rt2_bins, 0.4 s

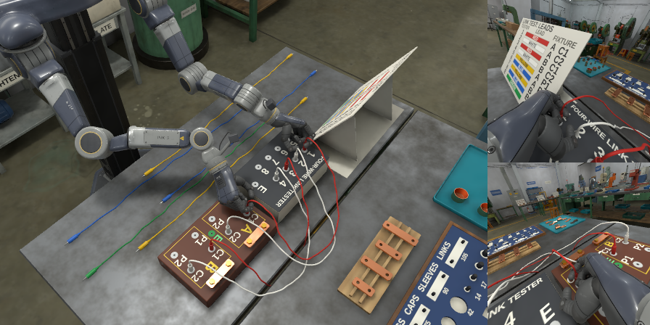R 745 -13 79, 59 42 -69, 59 -81 1, 7, tips 18 31 106, 18 62 108, 6 43 73, -10 40 66, -21 39 60. L 742 222 104, 67 -29 -69, -40 -92 -1, 7, tips 17 -31 106, 18 -62 107, 6 -43 74, -10 -40 66, -22 -40 59. Base. Camera 1149 -499 1058, -42 46 -78, 74 67 -1

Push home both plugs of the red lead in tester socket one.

0 129 125 119 129 129 128 236 128 128 128 128 128 128 128 129 129 128 128 128 128 128 128 129 130 119 128 128 128 236 128 128 128 128 128 128 128 128 128 128 128 128 128 128 128 128 128 128
